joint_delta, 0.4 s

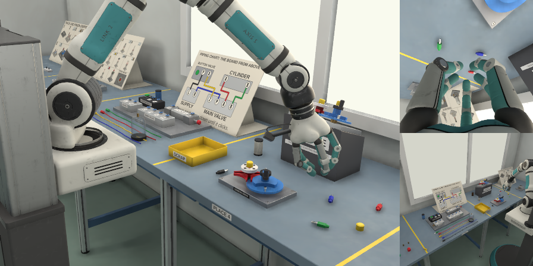R joints 36 26 106 0 27 -26, 550 -360 129, 29 -21 -93, 93 -15 32, 32, tips 0 -24 147, 23 -7 147, 15 20 146, -14 19 146, -24 -8 146. Torso joints 639. Base. Camera -332 -980 590, 58 74 -34, 79 -62 1

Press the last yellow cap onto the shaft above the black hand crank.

R555618365485505470499t500501500i500500500m499499500r500500500l500500500 B500500500
